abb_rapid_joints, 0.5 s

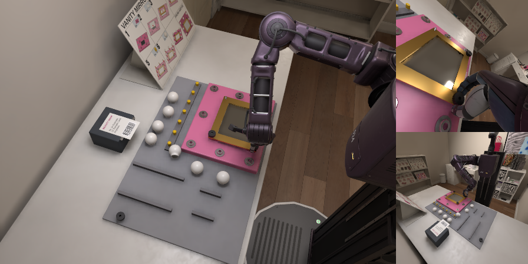R joints 97 10 -135 115 92 -76 -157, 342 -90 66, 2 10 -99, -24 -97 -10, 29, tips 12 19 105, 20 60 106, 6 60 106, -8 34 55, -18 33 50. Torso joints 703. Base. Camera 381 518 943, 15 -56 -82, -95 -31 4
MoveAbsJ [97.3,10.5,-135.0,115.4,92.1,-75.6,-156.7], vmax, fine, tool0;
g_MoveTo 28.7;
Set_thumb [12.2,18.6,104.5];
Set_index [19.9,59.7,105.6];
Set_middle [5.6,60.0,105.7];
Set_ring [-8.3,33.8,55.4];
Set_little [-17.9,33.1,50.2];
Set_torso [703.2];
Set_base [0.0,0.0,0.0];

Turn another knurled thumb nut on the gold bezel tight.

MoveAbsJ [98.2,9.2,-136.1,117.4,88.7,-75.4,-159.8], vmax, fine, tool0;
g_MoveTo 18.8;
Set_thumb [12.2,23.6,104.5];
Set_index [19.9,53.7,105.6];
Set_middle [5.6,54.0,105.7];
Set_ring [-8.3,33.8,55.1];
Set_little [-17.7,33.2,50.3];
Set_base [0.0,-0.1,0.0];
